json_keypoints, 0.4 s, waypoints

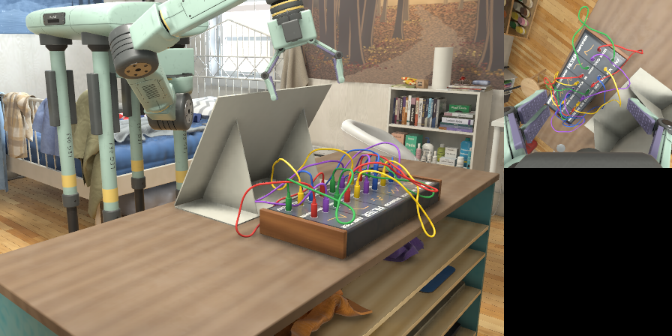R 777 -112 276, 23 13 -96, -79 -55 -26, 120. Base. Camera 1338 -927 368, -64 73 -24, 76 65 0
{"arm": {"points": [750.0, -127.8, 391.5, 833.0, -73.3, 294.3, 721.9, -150.0, 257.2]}, "base": [0.0, 0.0, 0.000]}

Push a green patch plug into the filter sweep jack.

{"done": true}
